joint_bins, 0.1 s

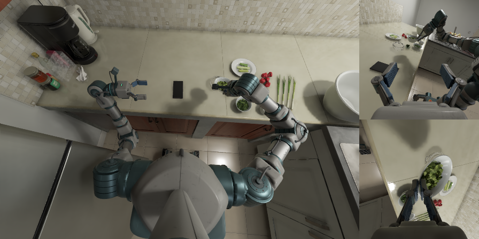R joints 73 51 -49 124 -115 104 -31, 496 -230 135, 46 0 -89, 89 0 46, 5. L joints 34 13 22 118 -80 105 -13, 430 186 213, 16 -98 -13, -94 -19 27, 96. Torso joints 300. Base. Head 4 69. Camera 93 3 708, 36 2 -93, 6 -100 0

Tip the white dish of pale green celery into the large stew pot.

135 128 121 118 124 127 134 0 127 128 128 128 128 128 127 255 129 128 128 128 128 128
